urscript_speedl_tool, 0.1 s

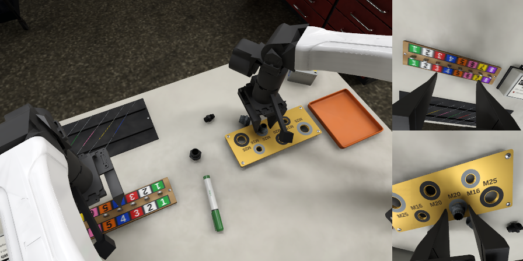R 168 575 316, -1 100 0, -95 -1 -32, 40. L -205 497 80, -5 100 -2, -88 -5 -47, 75. Camera 612, -2 88 47, 100 3 0

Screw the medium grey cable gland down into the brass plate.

speedl(in_tool([0.000, 0.000, 0.000, 0.00, 0.00, -2.06]), a=5) # right
rq_move(119) # right
speedl(in_tool([0.000, 0.000, 0.000, 0.00, 0.00, 0.00]), a=5) # left
rq_move(0) # left
